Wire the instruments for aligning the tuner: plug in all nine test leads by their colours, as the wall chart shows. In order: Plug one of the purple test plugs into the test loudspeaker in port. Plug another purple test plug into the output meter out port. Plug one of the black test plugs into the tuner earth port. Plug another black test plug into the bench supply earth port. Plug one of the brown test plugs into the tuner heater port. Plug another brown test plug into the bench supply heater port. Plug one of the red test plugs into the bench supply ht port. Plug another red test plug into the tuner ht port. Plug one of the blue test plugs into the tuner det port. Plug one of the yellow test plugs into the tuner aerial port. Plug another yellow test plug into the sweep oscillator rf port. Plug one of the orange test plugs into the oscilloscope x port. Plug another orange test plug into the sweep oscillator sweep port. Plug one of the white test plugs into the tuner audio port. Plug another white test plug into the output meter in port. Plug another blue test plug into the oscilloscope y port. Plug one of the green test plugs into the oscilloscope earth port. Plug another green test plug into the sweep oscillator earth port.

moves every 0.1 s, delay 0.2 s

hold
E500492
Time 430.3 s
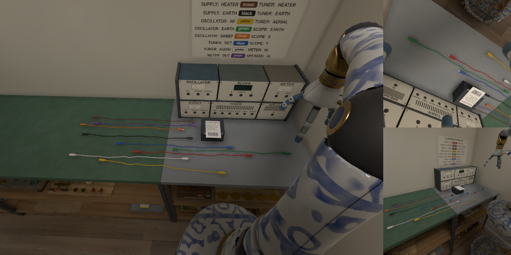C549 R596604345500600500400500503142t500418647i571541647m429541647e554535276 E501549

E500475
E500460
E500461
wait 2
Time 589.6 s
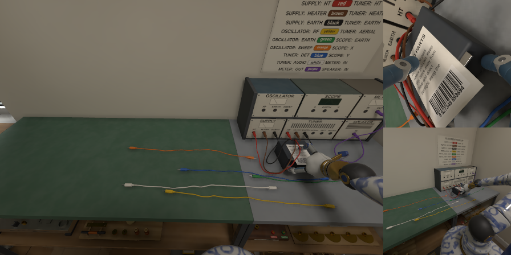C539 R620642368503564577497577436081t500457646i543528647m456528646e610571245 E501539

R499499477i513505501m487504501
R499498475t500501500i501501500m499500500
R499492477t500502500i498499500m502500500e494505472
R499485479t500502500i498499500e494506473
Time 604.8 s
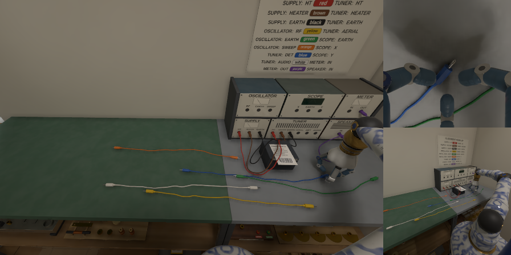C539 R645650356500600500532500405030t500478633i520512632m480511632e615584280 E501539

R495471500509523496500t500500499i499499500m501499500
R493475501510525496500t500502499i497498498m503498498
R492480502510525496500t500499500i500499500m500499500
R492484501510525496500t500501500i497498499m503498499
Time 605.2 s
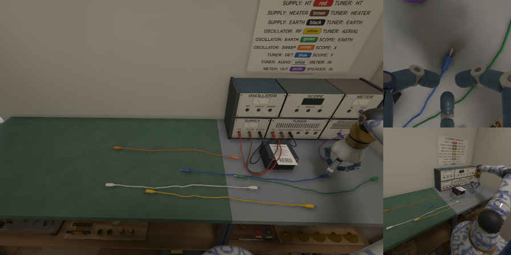C539 R643638356509599512500512401022t500481632i516509632m484509632e611573272 E501539

R492487502510526495500t500501501i499500501m501500501e485478487
R492492502510526495500t500501499i498499499m502499499
R493497502510525496500t500501500i500500501m500500501
R494503501510525496500
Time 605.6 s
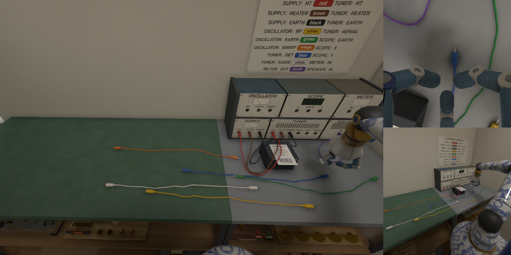C539 R640633357523595520464527411018t500483632i514508632m486508632e604563267 E501539

R495509501510525495500t500500501
R495516501510525495500
R496522500510525496500
R498528500510525496500
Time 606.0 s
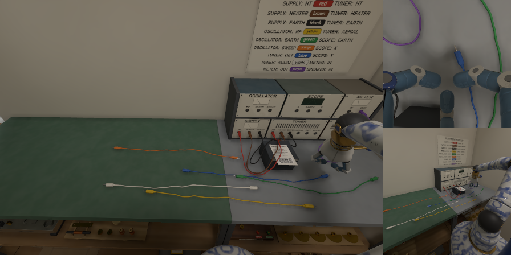C539 R638637358538590523437543435018t500483633i515508633m486508633e596556269 E501539

R499530501510524495500
R498526501508519496500
R499518500505513497500
R500509500502507499500
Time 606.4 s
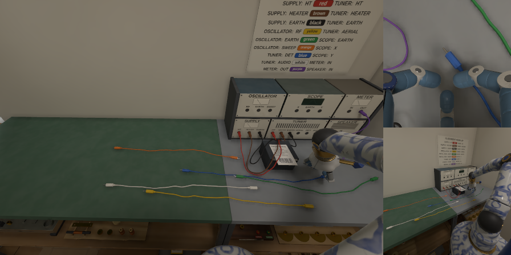C539 R638649358550584520423554466018t500483633i515508633m486508633e592554277 E501539

R500503500
hold
hold
R504504498
R508508497
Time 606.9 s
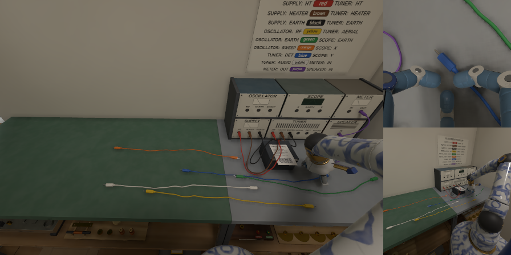C539 R638651358552583518422555472018t500483633i515508633m486508633e592555279 E501539

R509510497e509507499
R506510498501499499500
R504510499
R501508500500500500500
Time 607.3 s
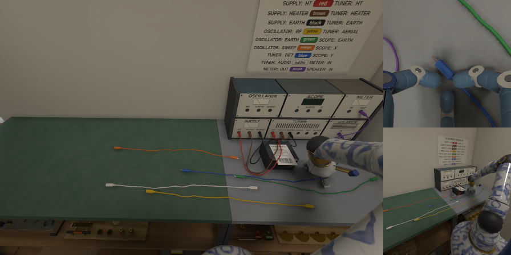C539 R641654357552583518422555472018t500483633i515508633m486508633e595557279 E501539

R500505500
Rt500505500i495499501m504499501
Ri495500501
Rt500500499m504499501
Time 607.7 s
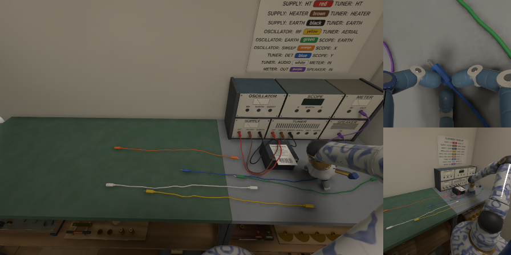C539 R641656357552583519422556471016t500483633i515506632m486506632e595558280 E501539

Rt500499500i494498500m505498500
Ri499501499m505498499
Rm505499499
Ri497501499m502501499
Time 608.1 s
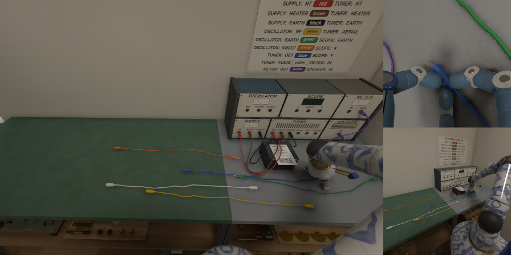C539 R642656357553583519422556471010t500483632i511504633m490504633e595558280 E501539

Rt500503499i494499497m504499497
Rt500504498i493498496m505498496
hold
hold
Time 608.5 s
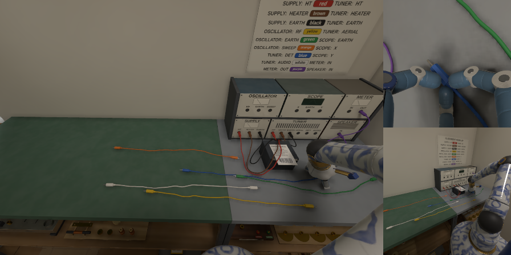C539 R642656357553583519422556471010t500483632i511504633m491504633e595558280 E501539

Ri493498497m505499497
hold
hold
R502489500501494500500
R502472500501488499500t500502500i492498495m506498496
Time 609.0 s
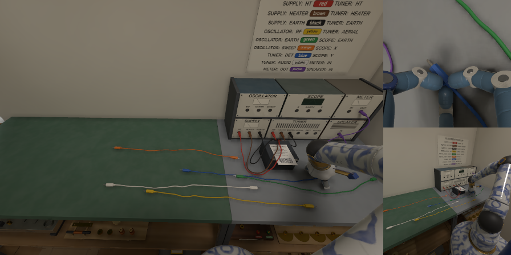C539 R641656357553583518422556471008t500486630i511504633m491503632e595558280 E501539

R502454501502483499500t500502500i492498496m507498496
R502446506502478499500t500503499i492497495m508497495e492487465
R506450518502475499500t500503499i491497494m509497494
R509459532503474499500t500504498i490496493m510496493
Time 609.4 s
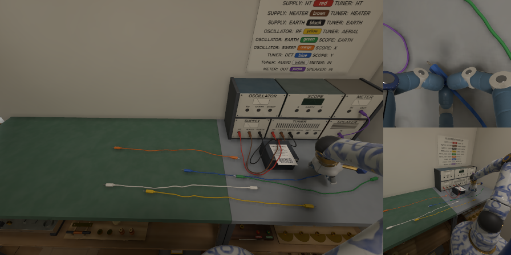C539 R642642357548582530430557458005t500487630i509503633m492503632e591552268 E501539

R513469546503474499500i489496493m511496493
R515477553503474498500t500503499i489496492m511496492
R514488555503473498500t500503499i488496492m512496492
R512498551503473498500t500504499i487496491m513495491
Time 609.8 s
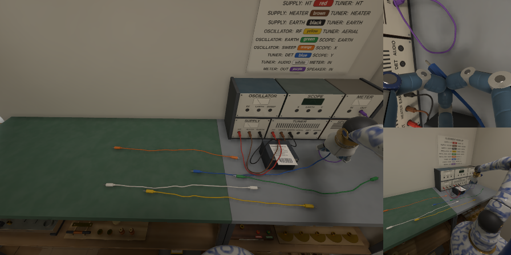C539 R646626374534580549451560436002t500490629i509502632m492502632e604562268 E501539

R510515541504475499500t500504498i486495490m514495490
R507530531504477499500t500505497i485495489m515494489
R504538521503480498500t500506497i484494488m516494488
R501541515502483498500
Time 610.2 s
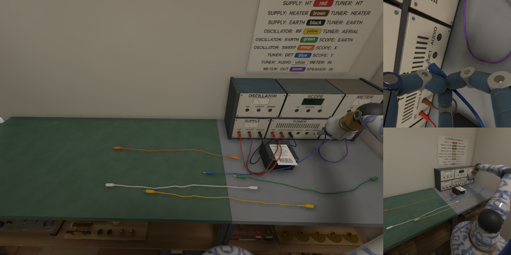C539 R650628393514578561480563425002t500491629i509502633m492502633e616584279 E501539

R500536511502486499500t500507496i483493486m517493486
R501529508502489500500i482493485m518492485
R500516504t500508495i481493485m519492485
Ri481492484m519492484
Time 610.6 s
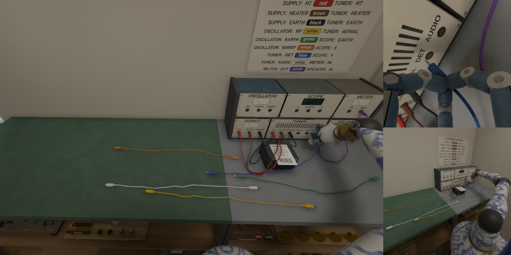C539 R650644400500576565500565424001t500491630i509502633m492502633e620599284 E501539

Rt500509494i480492483m520491483
Rt500510493i479491482m521491482
Ri479491481m521491481
R500499501500501500500t500511492i478491480m522490480
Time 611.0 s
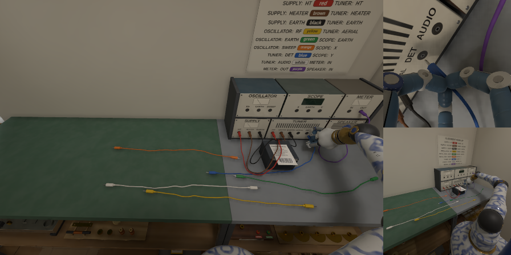C539 R650646401498576565502565424001t500491630i509501634m492502633e620600284 E501539

R500498501499503499500i477490479m523490479
R500498501499504499500t500512491i477490478m523490478
R499498501499503500500
R499499502m524489478
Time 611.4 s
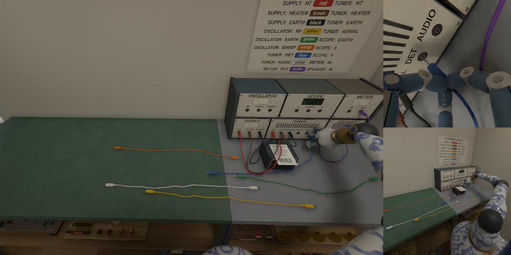C539 R650646401500576565500565424001t500491630i508501634m492502634e620598285 E501539

R500500502
R500501503
R500500505500501500500i476490478
R500500507
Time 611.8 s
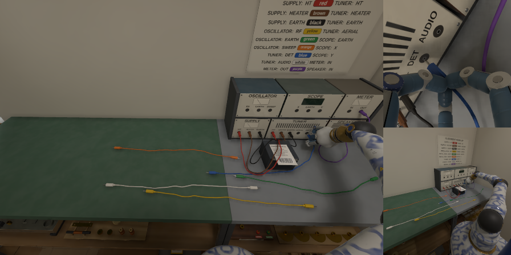C539 R650646402501577564498564423001t500492630i508501634m492501634e619598286 E501539

R500500507
R500500509t500512491
R500499511
R500499511
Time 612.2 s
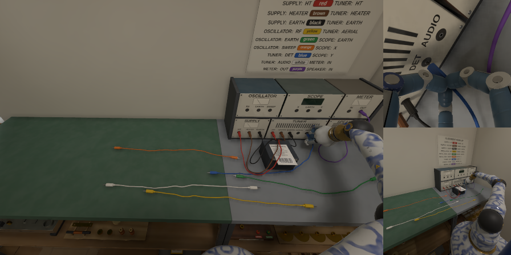C539 R650646404502577564498564423000t500492630i508502634m492502634e618599289 E501539

R499500512t500512491i476489477
R499501510m524488477
hold
R500502504
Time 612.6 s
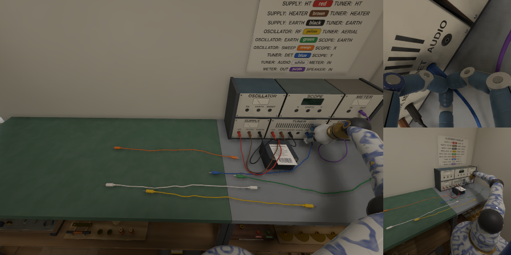C539 R650645407502577564498564423000t500493630i508503634m492503634e617599293 E501539

R499502500
hold
hold
hold
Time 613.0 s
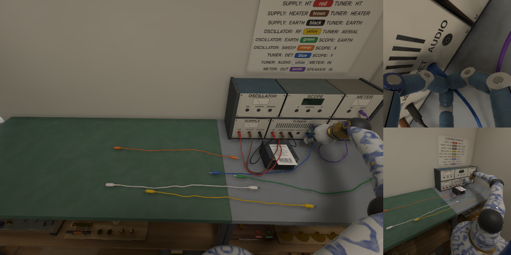C539 R650646406502577564498564423000t500493630i508503634m492503634e618599291 E501539

R500500500
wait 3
Rt500511491i477489478m523488478
R500500501t500504496i486494487m514494487
Rt500495500i499502495m500502495
Rt500490502i506506498m493506498
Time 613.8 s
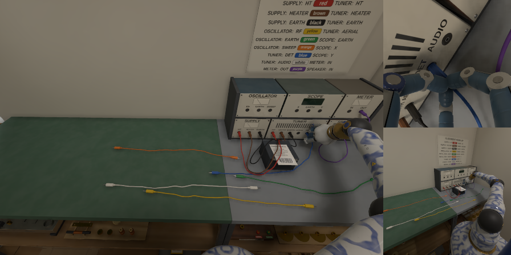C539 R650646406502577564498564423000t500493631i508502634m492503634e618599291 E501539

Ri507507499m492507499
R500500500t500492503i507506501m492506501
Rt500497502i503502501m497502501
hold
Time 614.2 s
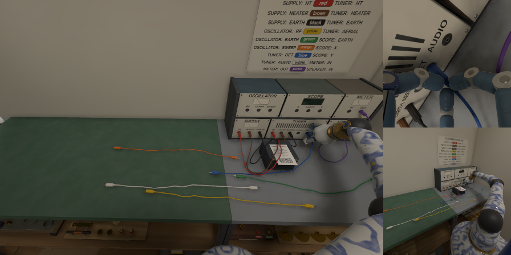C539 R650646406502577564498564423015t500484632i513508632m486508632e618599291 E501539

Rt500501500
hold
R499495497
R499485491500503500500
R498472486499508501500
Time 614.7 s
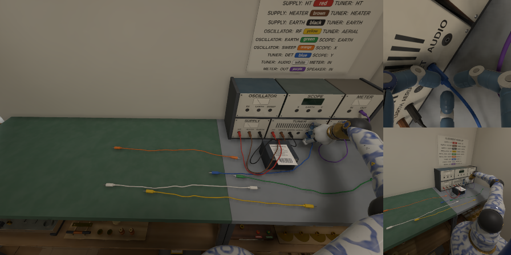C539 R650645406502577564498564423019t500483633i515509633m485509632e618599290 E501539

R495461482499516501500
R492456480499522501500
R490456478499525502500
R489462475498526502500
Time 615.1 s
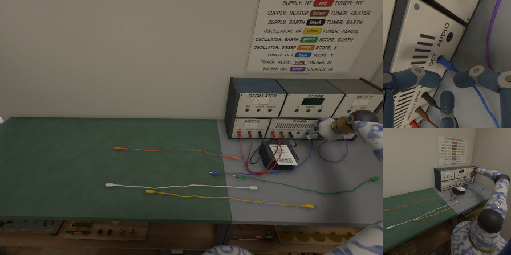C539 R649630398516577562480564426019t500483633i515509633m485509632e614582282 E501539

R487474468498526502500
R484489462498526502500
R482505454498526502500
R480516449498525502500
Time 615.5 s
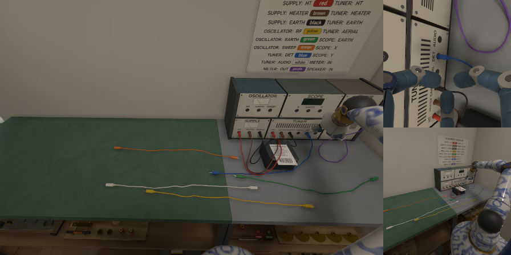C539 R644619384536578551451562438019t500483633i515509633m485509632e601561275 E501539

R480521447498525502500
R480523448497525502500
R479524448497524502500
R479524447497524502500e468485496
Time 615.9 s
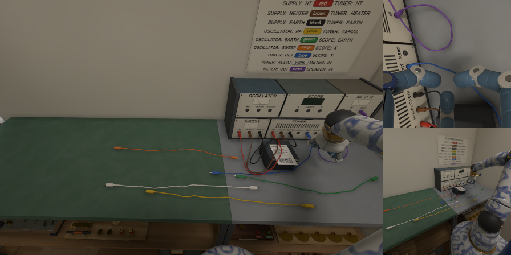C539 R636627361550580533431560460019t500483633i515509633m485509632e582546268 E501539

R480523447498525502500
R479523450498525503500
R475524453497525503500
R470526463497523502500
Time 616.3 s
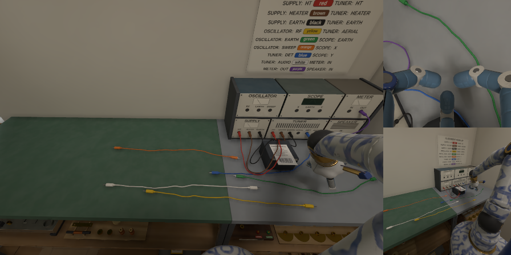C539 R627637338557581512419558487019t500483633i515509633m485509632e568540267 E501539

R463526481498520502500
R461524496498515502500e519508518
R467519504498510502500
R477513506499506501500
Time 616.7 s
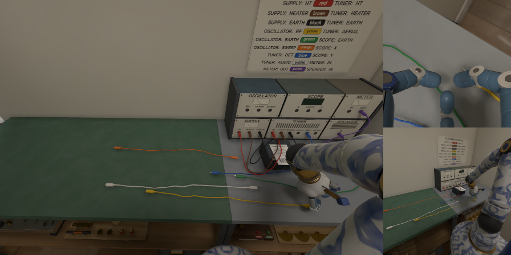C539 R612647327556583494418556510019t500483633i515509633m485509632e568541271 E501539

R488506504499503501500
R497502502
hold
hold
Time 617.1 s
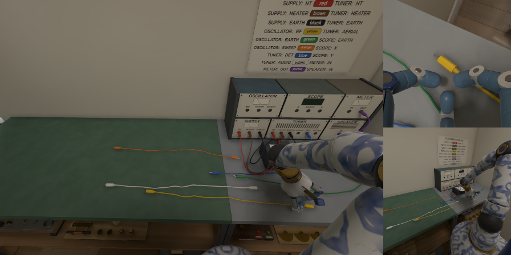C539 R606651329555583489418556514019t500483633i515509633m485509632e571543276 E501539

hold
hold
R499500501
hold
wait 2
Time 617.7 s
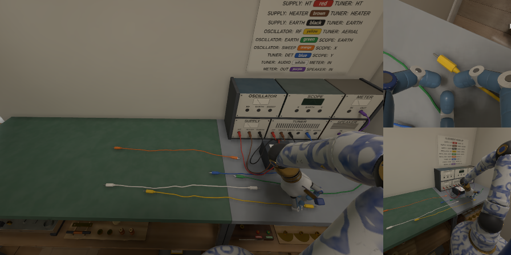C539 R606651329555583489418556514019t500483633i515509633m485509632e572543276 E501539

R503504496
R506507492
R506509492
R504510494
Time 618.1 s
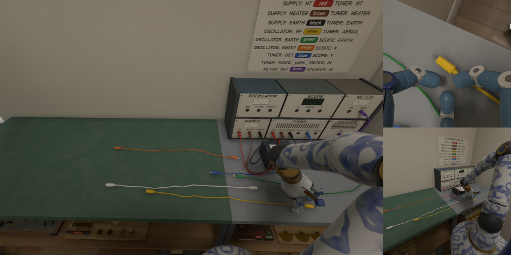C539 R607653327555583489418556514019t500483633i515509633m485509632e572543276 E501539

R502510497
R501508499
R500505499
Rt500505500i496499501m504499501
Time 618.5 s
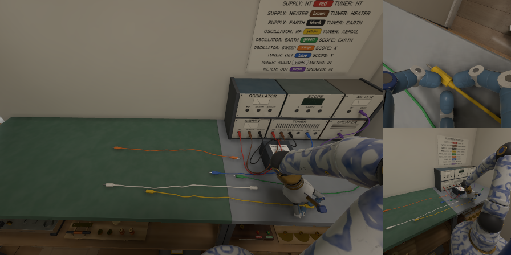C539 R608656326555583490418555514018t500483633i515507632m485507632e574544277 E501539

Rt500501500i496500501m504500501
Rt500500499i495500501m505500501
Rt500499500i495499500m505499500
Ri495499500m505499500
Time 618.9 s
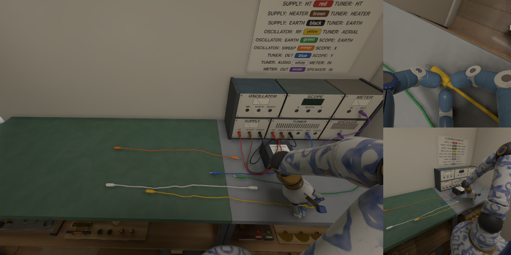C539 R608656326554583490418555514014t500483633i512505633m487505632e574544277 E501539

Ri495499500m505500500
R502503500i499502500m505500500
Rt500502499i497501498m503501498
Rt500505498i493499496m506499496
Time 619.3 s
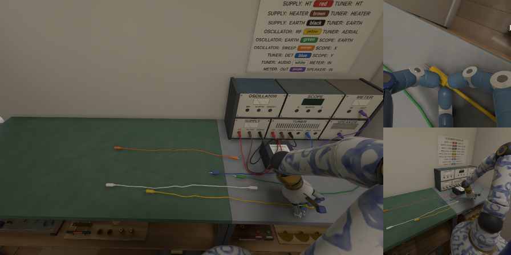C539 R608656326554583489418555514011t500482633i511503633m490503633e575544277 E501539

hold
hold
hold
R500488500t500502500
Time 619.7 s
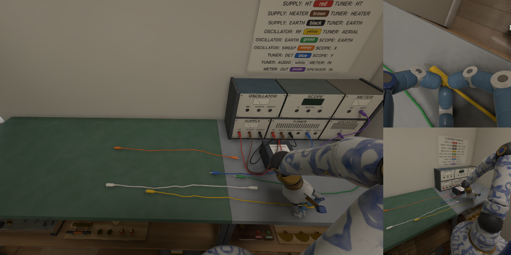C539 R608656326554583490418555514009t500484631i511504633m491503632e574544277 E501539

R501474502500498499500
R517470504501492499500t500502500i494498497m506498497
R539474506501485499500t500502499i493498496m507498496e488493479
R554483507501481499500t500503499i492497495m508497496
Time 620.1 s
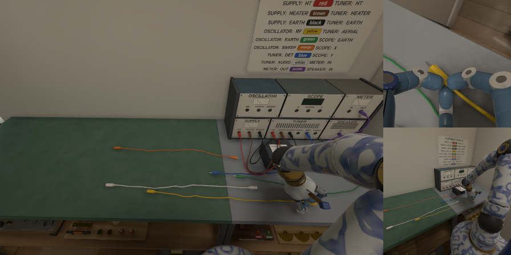C539 R611648327556583493418556510006t500486631i509503633m491503632e567541272 E501539

R560491507501480498500i491497494m509497494
R562496507501479498500t500503499i490496494m509496494
R563496507501479498500t500504499i489496493m510496493e532511485
R563496507502479498500t500504498i488495492m511495492e538515481
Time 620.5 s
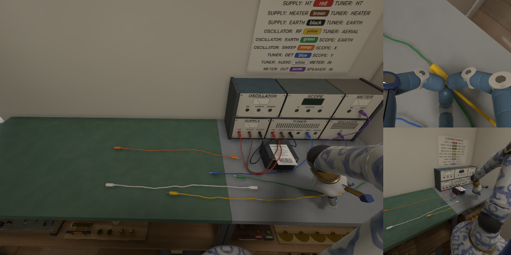C539 R635643330556582510419557487004t500488630i509503633m492503633e573542265 E501539

R563496506502479498500t500503499i488496492m512496492e542521478
R563496506502479498500t500504498i487495491m513496491e546528475
R563496508502478497500i486495490m514495490e551537472
R558493512502477497500t500505497i485495489m515495489e551546472
